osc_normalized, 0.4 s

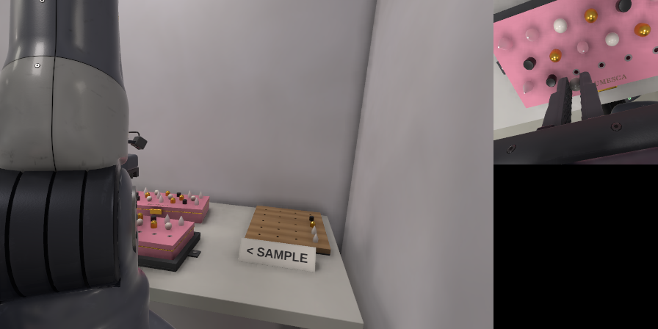R 262 276 949, 1 0 -100, 40 -92 0, 13. Base. Camera -51 -260 1174, 83 52 -19, 54 -84 6

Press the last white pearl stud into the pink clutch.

[-0.002, -0.002, -0.131, 0.000, 0.000, 0.000, 0.99, 0.000, 0.000, 0.000]
